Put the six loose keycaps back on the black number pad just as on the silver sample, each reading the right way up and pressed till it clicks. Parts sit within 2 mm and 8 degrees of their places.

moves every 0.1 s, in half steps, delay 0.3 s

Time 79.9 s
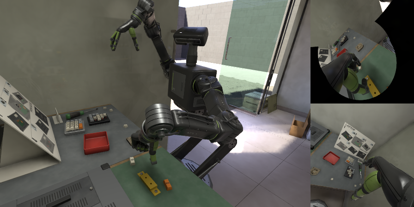C522 R462516463500600500407500463096t515488623i521606624m504606625r487607622l472604602e490490547 L500597365500600500538500408028t516483607i516423608m507456574r490460566l478461560e563572379

L529530478
L511524492
L503512501
hold
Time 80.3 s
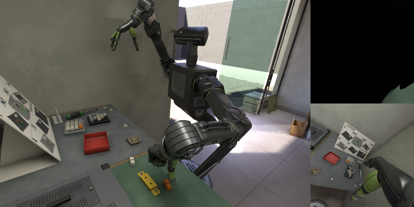C522 R462516463500600500407500463096t515488623i521606624m504606625r487607622l472604602e490489547 L512602354500600501533501406028t516483607i516423608m507456574r490460566l478461560e569569378

hold
hold
hold
hold
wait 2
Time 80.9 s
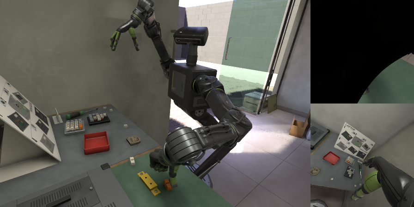C522 R462516463500600500407500463096t515488623i521606624m504606625r487607622l472604602e490489547 L513604353500600500533500406028t516483607i516423608m507456574r490460566l478461560e570570378

Le503484496
Le507474496
Le508476498
Le505476497
hold
Le504480498
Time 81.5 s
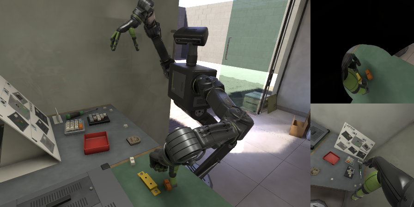C522 R462516463500600500407500463096t515488623i521606624m504606625r487607622l472604602e490489547 L513604353500600500533500406028t516483607i516423608m507456574r490460566l478461560e571566378

L502498504
Le504482498
Re501500497 Le500478500
hold
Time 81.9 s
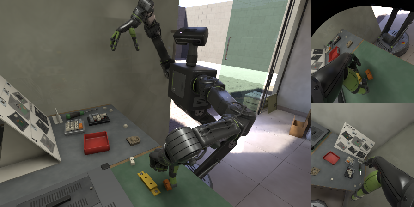C522 R462516463500600501407500463096t515488623i521606624m504606625r487607622l472604602e490489547 L513604353500600500533500406028t516483607i516423608m507456574r490460566l478461560e572561377

Re503502494 Le500482500
L504498503e497478499
Le501480502
Le496478500
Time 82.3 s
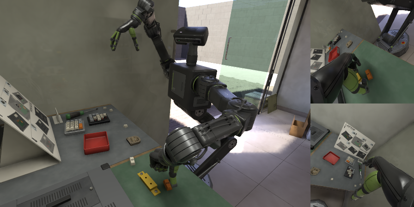C522 R461516463500600500407500463096t515488623i521606624m504606625r487607622l472604602e490489547 L513604353500600500533500406028t516483607i516423608m507456574r490460566l478461560e572557377

L499498503
Le493484499
Le494478501
Le494478501
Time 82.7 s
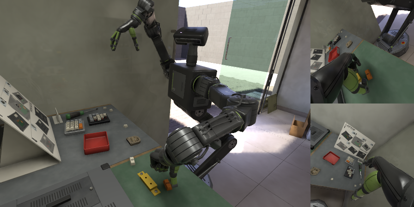C522 R462516463500600500407500463096t515488623i521606624m504606625r487607622l472604602e490490547 L513604353500600500533500406028t516483607i516423608m507456574r490460566l478461560e572553378

Le495478503
hold
hold
hold
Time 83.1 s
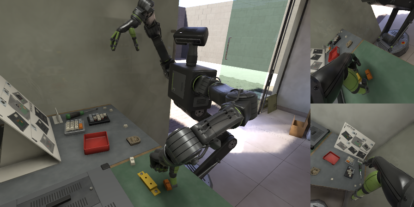C522 R462516463500600500407500463096t515488623i521606624m504606625r487607622l472604602e490489547 L513604353500600500533500406028t516483607i516423608m507456574r490460566l478461560e571548378

L502512504t500498499i500501499
L502524504
L502532504i500501500
L502534504i500501500e498522496
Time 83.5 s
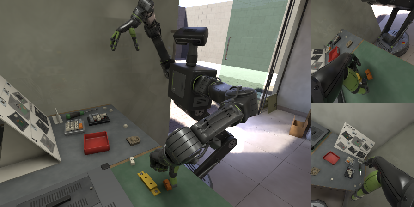C522 R462516463500600500407500463096t515488623i521606624m504606625r487607622l472604602e490489547 L513604353500600500533500406028t516483607i516423608m507456574r490460566l478461560e571548378

L502528504e497524495
L502516504500500500500e499516498
L502506504
L502500504
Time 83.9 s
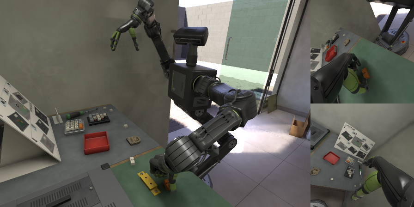C522 R461516463500600500407500463096t515488623i521606624m504606625r487607622l472604602e490489547 L513612353500600500533500406026t516481606i516425608m507456574r490460566l478461560e571552378

hold
Lt501496500i501505500
hold
Li501505500
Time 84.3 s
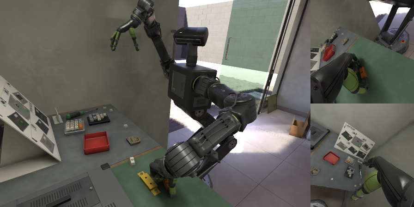C522 R462516463500600500407500463096t515488623i521606624m504606625r487607622l472604602e490490547 L513614353500600500533500406025t516481606i516425607m507456574r490460566l478461560e571553378

Li500505500
Li500505500
Lt500502500i499500500
Lt499500500m500500499r500500499l501500499
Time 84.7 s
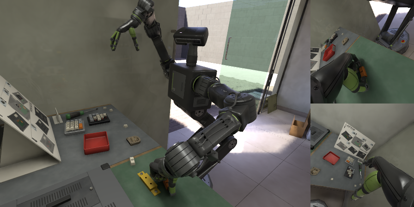C522 R462516463500600500407500463096t515488623i521606624m504606625r487607622l472604602e490490547 L513614353500600500533500406019t517478606i517431608m507456574r490460566l478461560e571553378

Lm500500498l501500498
Lt500498500i500502500r500500498
Lm500500498l500499498
Lt501495500i501505500m500500502r500500502l500500501
L501496502t500499499i500501499m500500501r500500501
L501488502t500499499l500500501
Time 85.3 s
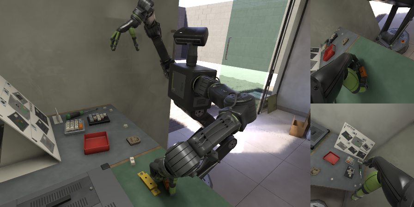C522 R462516463500600500407500463096t515488623i521606624m504606625r487607622l472604602e490490547 L513614353500600500533500406019t516478606i517431608m507456573r490460564l479461558e571553378

L499478503m500500498r500499499l500500499
L497460506r500499498
L493446513500496500500
L480440531500488500500
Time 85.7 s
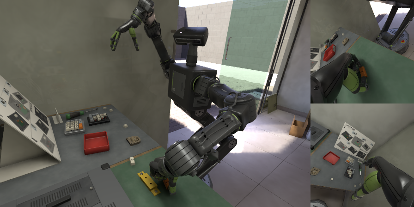C522 R461516463500600500407500463096t515488623i521606624m504606625r487607622l472604602e490490547 L513612353500600500533500406019t517477606i517431608m507456573r490460565l479461559e571552378

L466444547500480500500
L456462562500474500500
L449482570500472500500
L446492574501470502500
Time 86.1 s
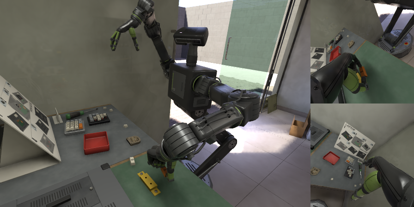C522 R462516463500600500407500463096t515488623i521606624m504606625r487607622l472604602e490490547 L509601359500600500541500409019t517477606i517431608m507457572r490459563l479461558e575550378

L446496574501468502500
L448498573501470502500
L448498573501470502500
L450498572499470503500
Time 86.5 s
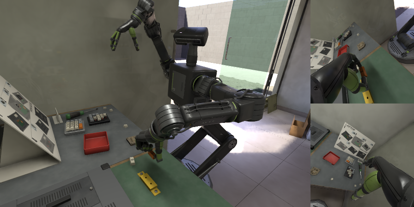C522 R462516463500600500407500463096t515488623i521606624m504606625r487607622l472604602e490490547 L497598374501600500560500420019t517477606i517431608m507457572r490459563l479461558e578551378

L450498569499472503500
L451496566500474500500e482482500
L453498565500474500500e473478501
L456498562501474502500e471480501
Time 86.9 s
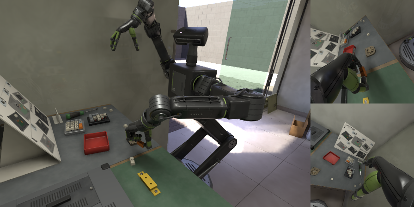C522 R462516463500600500407500463096t515488623i521606624m504606625r487607622l472604602e490490547 L486598389500600500576500435019t517477606i517431608m507457572r490459563l479461558e576550378

L458498558501476502500
L462496556500476500500
L464498555500476500500
L463498554499478503500
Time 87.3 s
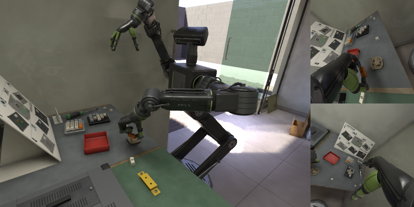C522 R461516464500600500407500463096t515488623i521606624m504606625r487607622l472604602e490489547 L477598401500600500586500449019t517477606i517431608m507457572r490459563l479461558e571546378

L463498551499480503500
L465496550500480500500
L465496550500480500500
L465498550500480500500
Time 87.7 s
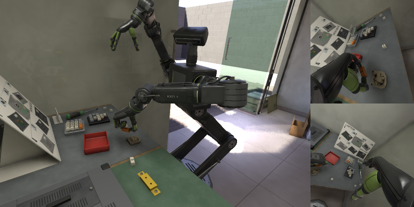C522 R461516463500600501407500463096t515488623i521606624m504606625r487607622l472604602e490489547 L468598412500600500593500464019t517477606i517431608m507457572r490459563l479461558e563541380

L467498549500480500500
L465498550500478500500
L464498553500478500500
L461498554500476500500
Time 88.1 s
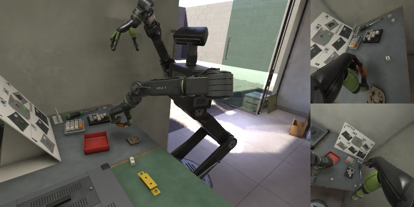C522 R461516463500600500407500463096t515488623i521606624m504606625r487607622l472604602e490489547 L459598424500600500598500480019t517477606i517431608m507457572r490459563l479461558e549534384

L458498558498476501500
L454498563498474501500
L451496566501472502500
L446496574501468502500
